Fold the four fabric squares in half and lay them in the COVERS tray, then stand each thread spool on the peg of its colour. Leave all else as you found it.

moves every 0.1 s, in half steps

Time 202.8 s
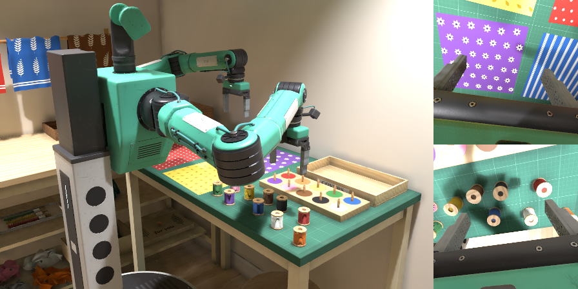C518 R546613540500600500561500421110e507574458 L514600658499600501439499579110e450558723

R498498500 L498498500
hold
B500499500
B500497500
B500496500
B500495500
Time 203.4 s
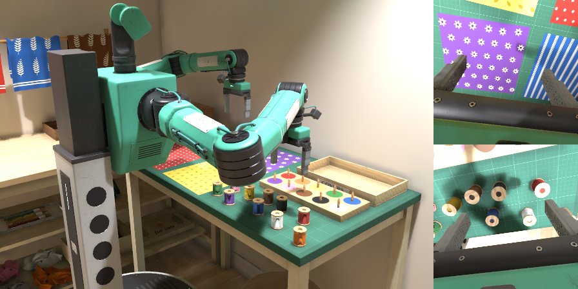C518 R547613539500600500561501421110e507574457 L515600657499600501439499579110e450558722

B500493500
L496498502 B500492500
B500492500
B500491500
B500490500
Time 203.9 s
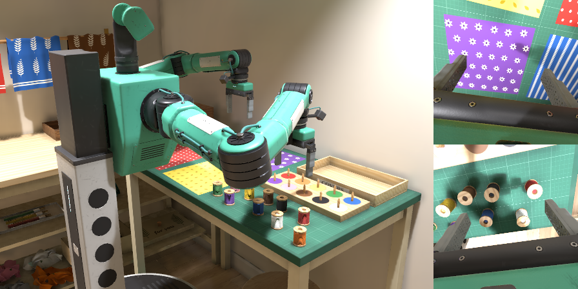C518 R550613535500600500561501421110e510574454 L518599654499600501439499579110e453558719

B500490500
B500489500
B500489500
B500489500
B500490499
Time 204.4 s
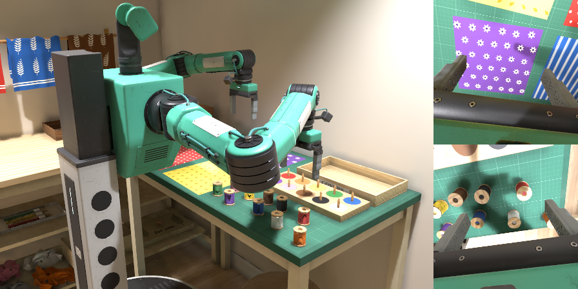C518 R554613531500600500561501421110e513574450 L521599649499600501439499579110e456558714

B500490500
B500491500
B500491500
B500492500
B500493500
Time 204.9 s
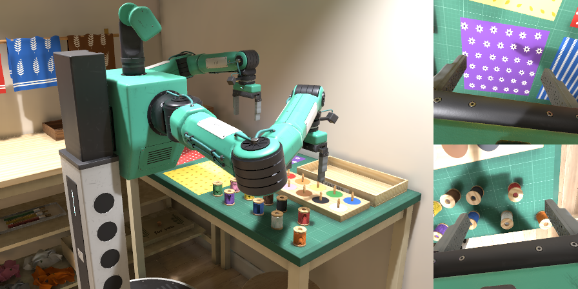C518 R556613527500600500561501421110e516574446 L524599645499600501439499579110e459558710

B500495500
B500496500
B500497500
hold
hold
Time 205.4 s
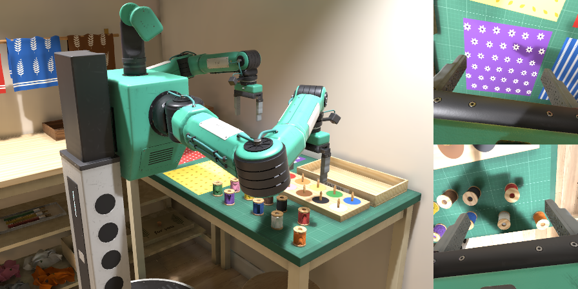C518 R557613526500600500561501421110e518574444 L525599644499600501439499579110e460558709

hold
hold
hold
hold
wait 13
R498488500e502490502 L498490500e502492498
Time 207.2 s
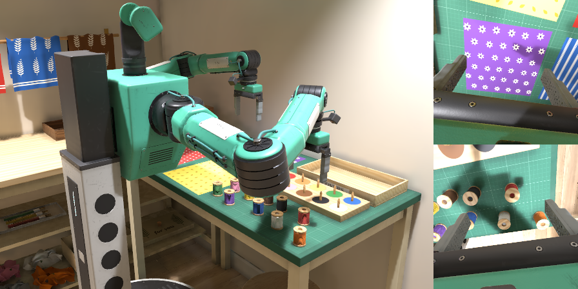C518 R557613526500600500561501421110e518574444 L525599644499600501439499579110e461558709

R498474500e502476502 L498474500e502478498
R496458500e504464502 L496458500e502464498
R496448500e506458502 L496448500e502456498
R498446502e506456502 L496446502e502452498
R498450502e504454502 L498450502e502454498
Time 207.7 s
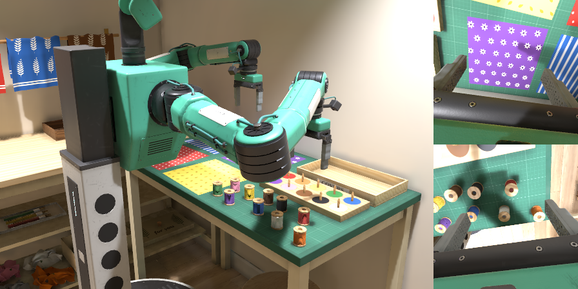C518 R557602526500600500561501421110e518565444 L525589644499600501439499579110e461549709

R498452500e502452502 L498454502e502456498
R496454500e502454500 L498456500e502456498
R496456500e502456500 L496456500e502458498
R496466500e502458500 L496464500e502464500
R498480500e500468500 L496480500e502478500
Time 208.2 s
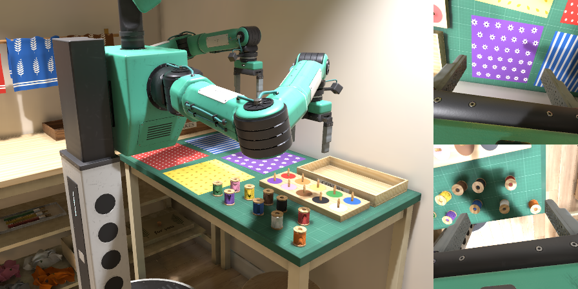C518 R557591525500600500561501421110e518553444 L525578644499600501439499579110e461537709

Le502490498
hold
L498496502
hold
R496496502
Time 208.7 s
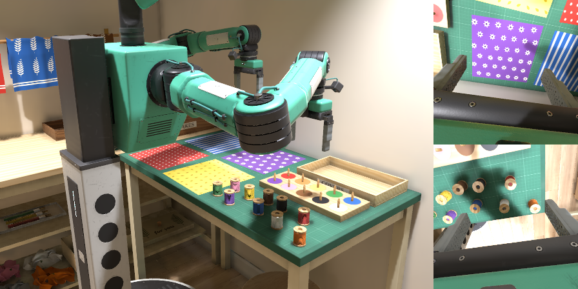C518 R557591525500600500561501421110e518552444 L525577644499600501439499579110e460536709

B500500494
B500500479
B500500465
B500500460
B500500468
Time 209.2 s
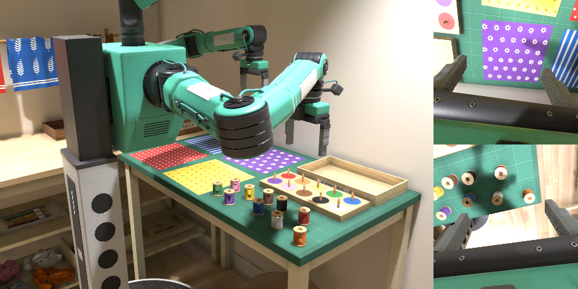C518 R553591514500600500554501416110e506552436 L531577635499600501446499584110e472536705

hold
hold
hold
hold
hold
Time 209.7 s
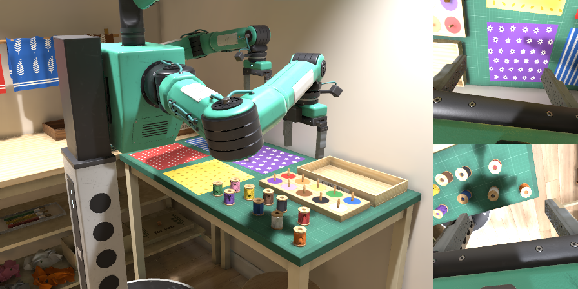C518 R551590511500600500552501415110e503552434 L533577632499600501448499585110e475536704

hold
hold
hold
R499498516500502500500 L491498509500496500500
R500498530500506500500 L483498517498492500500
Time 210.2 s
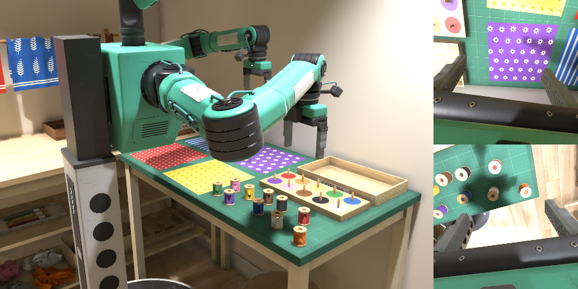C518 R551591512500600501551501414110e504551435 L532577632499600501447499585110e475536704

R502498550498508502500 L476500528498486502500
R503498566498510502500 L471502536498482502500
R505500585500514504500 L466504545496478502500
R506500597500518504500 L460506551496474502500
R506502603500520504500 L460508553496470502500
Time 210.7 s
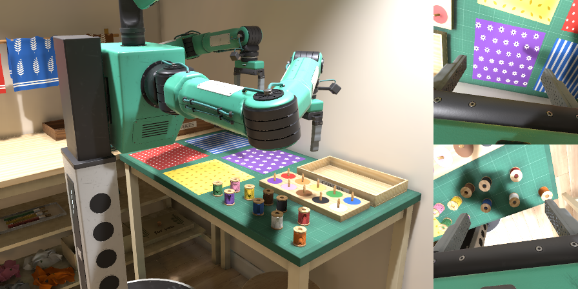C518 R553591530496600499541501409110e525549445 L525578643498600498433500574110e465538713

R504504605500522504460 L462510551496470504460
R504506603500522504460 L466512549496470504460
R504508601500522502460 L468516548496468502460
R504510601500524502474 L470520546496466502476
R504512603500526504500 L472524544496466502500
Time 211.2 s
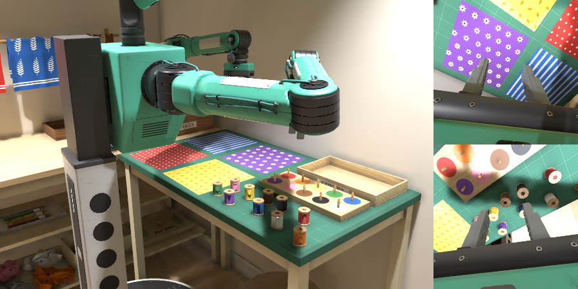C518 R555594558493600500521501402050e548549468 L516583656498600493414501551050e451542723

R504514603500526504500 L479526542496466502500
R502516598500526502500 L481528539496468504500
R502518594500526502500e545486588 L483530537496468502500e458512519
R502520594502528502500 L487532535498466502500
R503518593502528500500 L491534533498464502500
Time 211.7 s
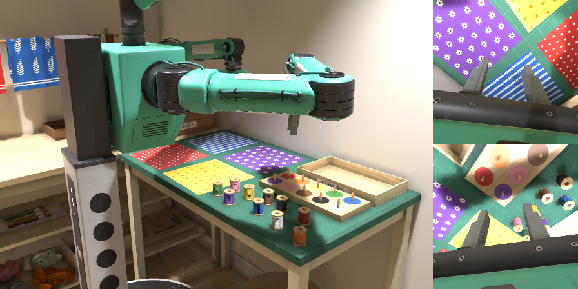C518 R557599584489599501496501400050e562548492 L512591666499599489402501522050e439546729

R501522588500528502500 L494538530498466502500
R501524584500530502500 L498540526498466500500
R501526582502530500500 L500540524498466500500
R500528580502530500500 L502542522498466500500
R500528576502530500500 L504544520498466500500
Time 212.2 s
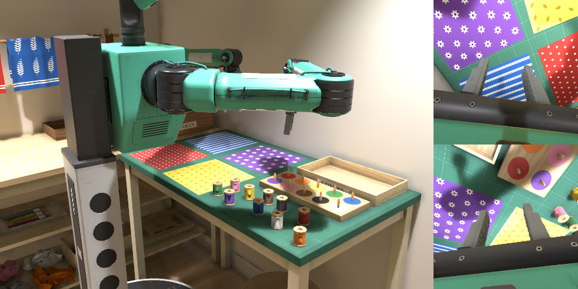C518 R557606607487599504469500405050e568552513 L512602673502599487400500490050e433552731

R500530574502530500500 L507546519498466500500
R500532572502530500500e505512567 L511546517498466500500
R498534572502530500500 L513546515500466500500
R499536568500530498500 L515548511500466500500
R499550562500532498500 L521558508500466500500
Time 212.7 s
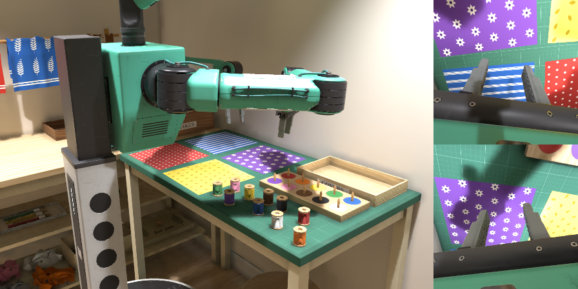C518 R558615627488599507444499417050e569556532 L515615678505599487409500459050e431558731

R499562558502532498500 L532564507500466500500
R498564548502528498500 L534562503500472500500
R499556536502524500500 L530556500500478498500e527520488
R498544524502518500500 L524542498500482498500e523516490
R497532516502514498500 L518528497500486498500
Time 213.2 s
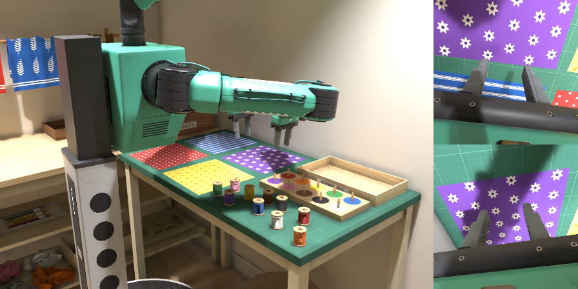C518 R558631639490599510425499433050e567564543 L523631680508599489422500438050e437564729

R497516508 L508514497
hold
hold
hold
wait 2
R498496496 L498496498
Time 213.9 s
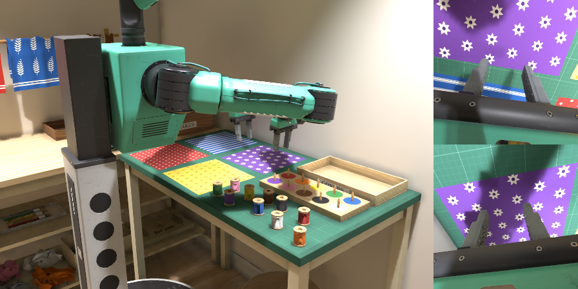C518 R557633640491599511423500436050e567565544 L525633679509599489423500436050e438566728

L498496496
hold
hold
hold
R500508498 L500506500
R500518496 L502516500
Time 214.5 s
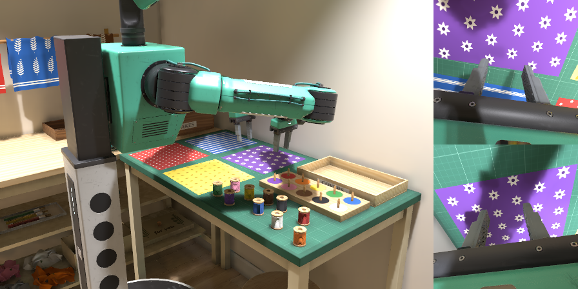C518 R557634640491599511423500436050e567566543 L525634679509599489423500436050e438566728

R502530496 L502528500
R502538496 L504536502502500500500
R502544494 L504540502
R502544494 L504538500
R500534496500500500500 L502530500
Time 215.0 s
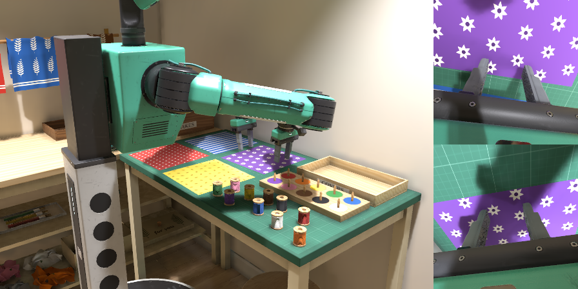C518 R558645639491599511423500436050e566571543 L526644680509599490423500436050e439570727

R498524496 L500522500
R500512498 L500510500
R500502498
hold
L498498498
hold
R498500498 L498502498
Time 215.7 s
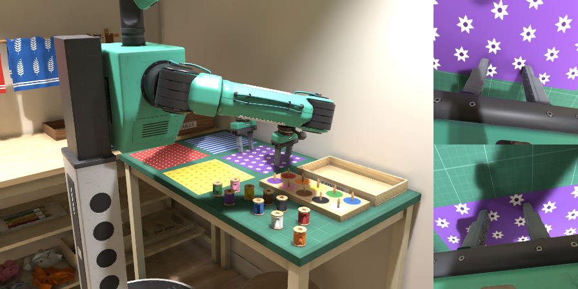C518 R558647639491599510423500436050e566573543 L526646680509599490423500436050e439572726

R498504498 L498504500
R498506498 L498504500
R500506500 L500504498
R498506500 L500506498
hold
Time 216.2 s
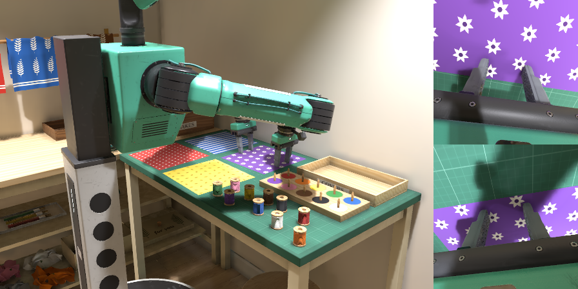C518 R558648639491599510423500436050e565573544 L526647680509599490423500436050e440572726

hold
hold
hold
R500504500500500500493 L498506498500498500494
hold
L500504498
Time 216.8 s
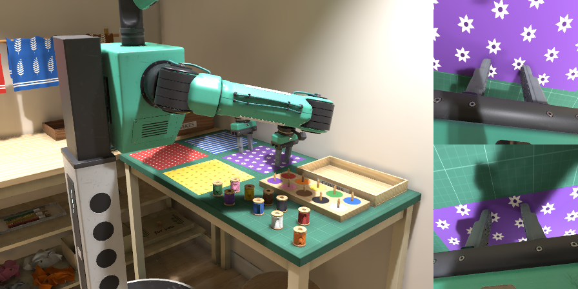C518 R559648639491599510423500436043e565573544 L526647680509599490424500435045e440572726

R498506498
R498504498502500500496 L498504498500500500494
hold
R498504500500500500493 L498504498500500500495
hold
